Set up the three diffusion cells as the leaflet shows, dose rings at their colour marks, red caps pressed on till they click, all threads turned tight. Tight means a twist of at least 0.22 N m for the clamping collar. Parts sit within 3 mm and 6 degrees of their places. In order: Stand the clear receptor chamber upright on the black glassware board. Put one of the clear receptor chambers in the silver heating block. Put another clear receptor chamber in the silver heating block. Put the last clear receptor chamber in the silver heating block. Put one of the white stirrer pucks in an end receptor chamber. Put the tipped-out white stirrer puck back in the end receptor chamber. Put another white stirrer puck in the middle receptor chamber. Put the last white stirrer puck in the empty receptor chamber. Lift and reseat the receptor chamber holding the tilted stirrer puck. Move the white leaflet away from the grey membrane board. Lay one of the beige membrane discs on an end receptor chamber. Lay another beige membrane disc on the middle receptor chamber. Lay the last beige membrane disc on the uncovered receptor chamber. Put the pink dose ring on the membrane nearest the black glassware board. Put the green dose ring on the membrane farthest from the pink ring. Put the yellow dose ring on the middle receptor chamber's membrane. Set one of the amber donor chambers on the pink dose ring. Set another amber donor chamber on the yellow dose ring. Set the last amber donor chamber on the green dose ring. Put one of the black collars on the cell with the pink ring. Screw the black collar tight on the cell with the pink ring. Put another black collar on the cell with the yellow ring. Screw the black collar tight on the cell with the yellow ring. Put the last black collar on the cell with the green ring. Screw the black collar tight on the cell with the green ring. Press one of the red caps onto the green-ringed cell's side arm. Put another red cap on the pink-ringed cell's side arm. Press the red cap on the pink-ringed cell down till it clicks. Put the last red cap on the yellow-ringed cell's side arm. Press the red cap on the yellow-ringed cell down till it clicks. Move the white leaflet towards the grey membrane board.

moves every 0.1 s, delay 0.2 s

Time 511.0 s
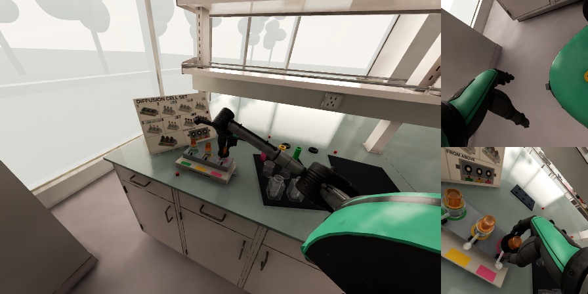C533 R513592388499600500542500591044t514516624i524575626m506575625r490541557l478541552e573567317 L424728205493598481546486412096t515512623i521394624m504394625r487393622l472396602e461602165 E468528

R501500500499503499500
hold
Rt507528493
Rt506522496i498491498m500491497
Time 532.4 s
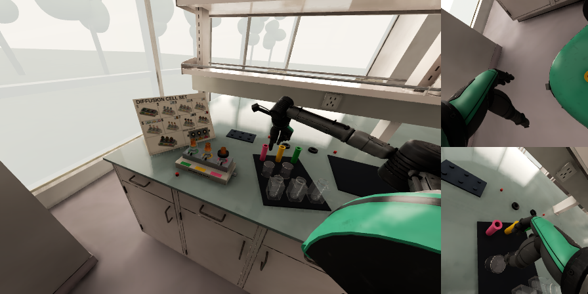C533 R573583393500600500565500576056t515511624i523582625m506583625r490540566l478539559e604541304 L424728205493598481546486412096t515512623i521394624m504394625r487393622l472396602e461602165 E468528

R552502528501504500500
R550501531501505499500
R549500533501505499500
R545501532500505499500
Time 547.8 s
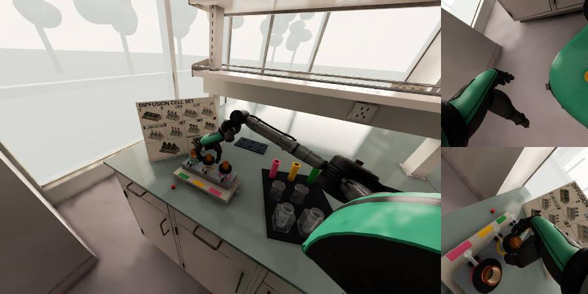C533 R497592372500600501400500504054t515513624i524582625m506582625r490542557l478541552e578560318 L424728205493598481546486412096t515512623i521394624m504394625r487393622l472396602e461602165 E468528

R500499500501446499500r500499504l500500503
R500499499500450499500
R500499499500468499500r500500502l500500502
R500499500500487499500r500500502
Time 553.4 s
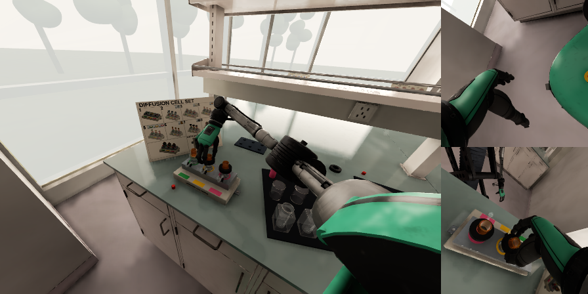C533 R497591373501600500437500422048t515515624i524577625m506578626r490540566l478539559e553554326 L424728205493598481546486412096t515512623i521394624m504394625r487393622l472396602e461602165 E468528

R501500500500557500500t502523495i498490498m500490497r500500497l501500497
R500500500500559501500t502527494i498486498m500487497r500500497
R499500500500559501500t502525494m500487497r500500497l501500497
R499500500500558501500t502526494i498484497m500485496r500500497
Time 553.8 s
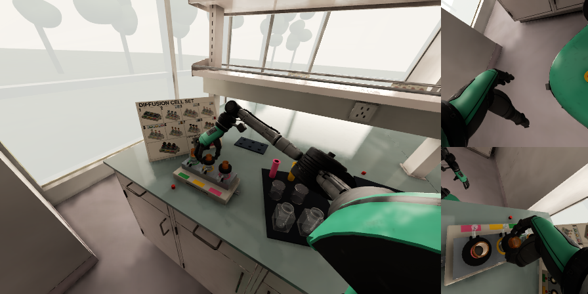C533 R497591373502600500401502486044t515518624i524577625m506577625r490540563l479539557e574559320 L424728205493598481546486412096t515512623i521394624m504394625r487393622l472396602e461602165 E468528

R500500500500557501500r500500497l500500498
R500500500501556500500t503526494i498486498m500487497r500500497l500500498
R499500501500557500500t503525494i498487498m499488497l500500498
R499500501500558500500t503524495i498488498m499489497r500501497l500501498
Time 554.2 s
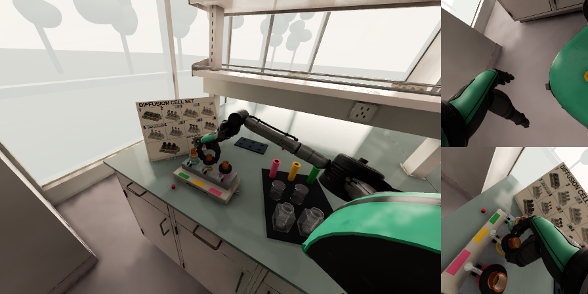C533 R497591373501600500422501562044t515517624i524576625m506576625r490540560l479540554e586558315 L424728205493598481546486412096t515512623i521394624m504394625r487393622l472396602e461602165 E468528

R500500502500558500500t503522495
R500500502501558499500t502521496i499489498m500490498l500501499
R500500502500559499500r499501499l500501499
R500500501500552499500t502521496m501491498
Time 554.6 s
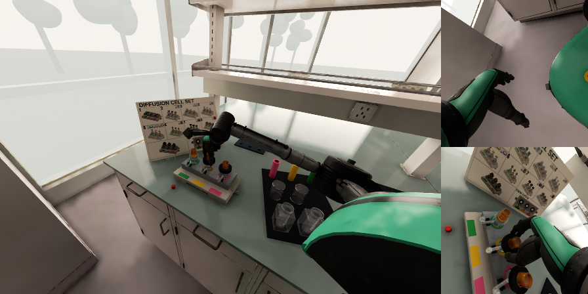C533 R497591373500600499492501600044t515517624i524576625m505576625r490541557l479541552e577562318 L424728205493598481546486412096t515512623i521394624m504394625r487393622l472396602e461602165 E468528

R500500500500532498500t502520496i498490498r500502499l500501499
hold
R501500500500502499500
hold
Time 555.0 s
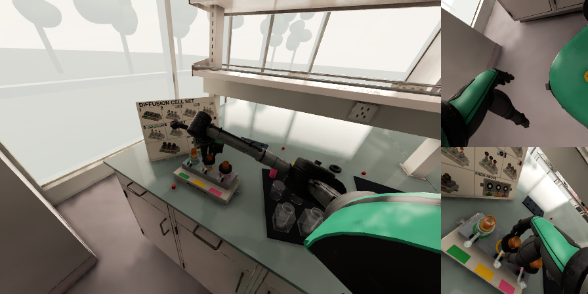C533 R497591373500600500540500592045t515516624i524576625m506576626r490542556l478542551e564565320 L424728205493598481546486412096t515512623i521394624m504394625r487393622l472396602e461602165 E468528

Rt502521496
Rt502522496m500491497
Rt501514498i499493499m500494498
R501500501500499500500t500503500i500498500m500499500
R501500501500491500500t500499500i500501500m500501500
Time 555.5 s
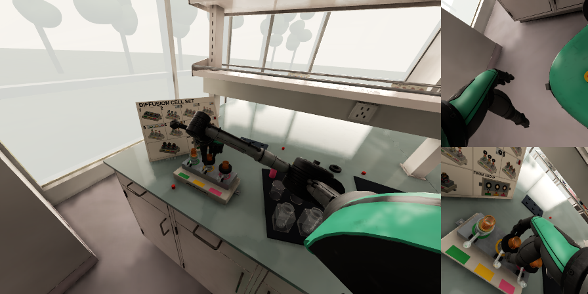C533 R497591373500600500540500592045t515516624i524576625m506576625r490543556l478542551e564565320 L424728205493598481546486412096t515512623i521394624m504394625r487393622l472396602e461602165 E468528

R500500500500471500500t500499500i500502500m500502500
R500500500500452500500t500499500i500503500m500502500e543489491
R500500499500443500500t500499500i500503500m500503500
R500499498500442501500t500497500i500503500m500503500
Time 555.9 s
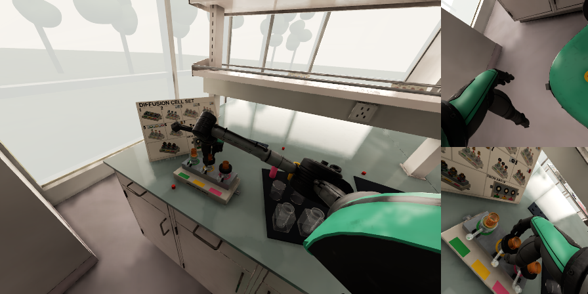C533 R497591373501600499504501600050t515513625i524578625m506578626r490543556l478542551e573564319 L424728205493598481546486412096t515512623i521394624m504394625r487393622l472396602e461602165 E468528

R500500498500441502500
R500499499500442502500t500499500r500499502l500499501
R500498500500443502500r500497503l501497503
R500498500500444501500t500501500r500498506l501498505
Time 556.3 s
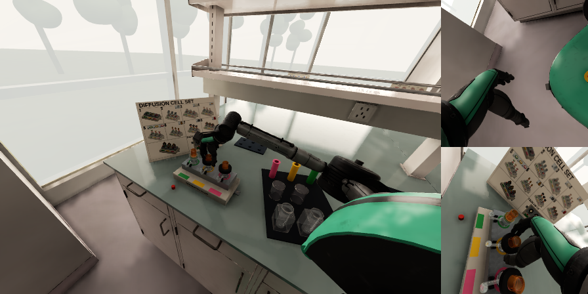C533 R497592373502600499429502571055t515511625i524581625m506581626r490542556l478542551e585559315 L424728205493598481546486412096t515512623i521394624m504394625r487393622l472396602e461602165 E468528

R499499500500443502500l500500504
R499499500499442501500l500500503
R499499500499441501500r500500502
R499499499500441501500r500500502l500500502
